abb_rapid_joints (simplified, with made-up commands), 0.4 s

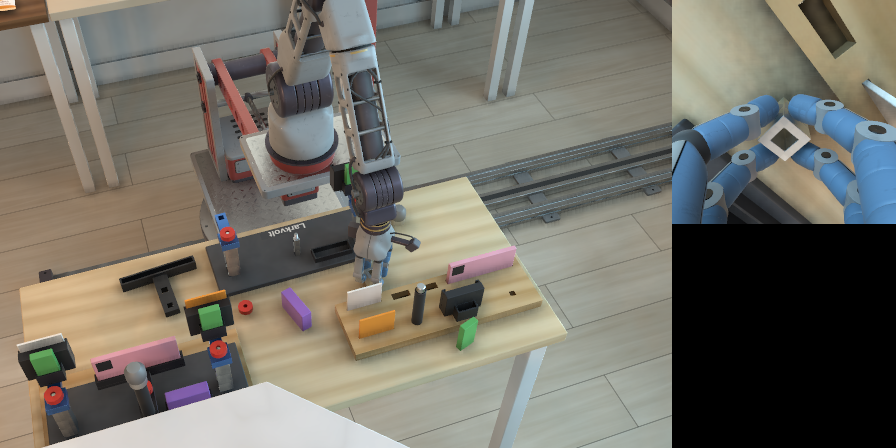R joints -1 22 126 0 32 41, 746 8 30, 0 0 -100, 77 -64 0, 6, tips 19 -11 146, 18 11 147, -18 12 147, -18 -11 147. Torso joints 272. Base. Camera 1684 -419 1311, -63 23 -74, 35 94 0
MoveAbsJ [-1.1,22.3,125.9,-0.1,31.8,40.7], v10, fine, tool0;
g_MoveTo 5.9;
Set_thumb [18.6,-10.7,146.5];
Set_index [18.4,11.2,146.8];
Set_middle [-18.4,11.6,146.6];
Set_ring [-18.4,-11.2,146.8];
Set_torso [272.4];
Set_base [0.0,0.0,0.0];

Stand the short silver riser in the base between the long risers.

g_MoveTo 0.0;
Set_thumb [18.7,-3.4,144.0];
Set_index [18.4,0.7,143.4];
Set_middle [-18.4,2.0,143.2];
Set_ring [-18.4,-0.7,143.4];
Set_base [0.0,0.1,0.0];
